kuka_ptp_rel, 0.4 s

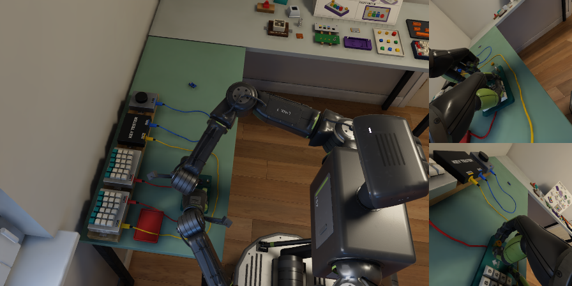R joints 96 18 -113 86 81 -105 155, 497 -170 47, -1 -5 -100, 2 -100 5, 19, tips 15 27 124, 25 63 126, 7 60 125, -10 40 66, -22 39 60. L joints 44 11 -49 92 65 -74 -31, 438 -75 12, 0 -11 -99, -7 99 -11, 0, tips 33 -78 94, 29 -110 122, 6 -40 64, -10 -38 59, -22 -38 55. Torso joints 407. Base. Camera 379 390 1140, 3 -55 -84, -99 -12 4

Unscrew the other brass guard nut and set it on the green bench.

R: PTP_REL {A1 0.71, A2 0.52, A3 -0.74, A4 1.78, A5 -0.90, A6 1.25, A7 -1.33}
R: GRIP(1.3)
R: SET_thumb({thumb_x 2.1, thumb_y 15.3, thumb_z -4.5})
R: SET_index({index_x -1.7, index_y -4.9, index_z -2.3})
R: SET_middle({middle_x -1.2, middle_y -5.5, middle_z -3.1})
R: SET_ring({ring_x 0.0, ring_y 0.1, ring_z -3.8})
R: SET_little({little_x 1.1, little_y 0.5, little_z -4.1})
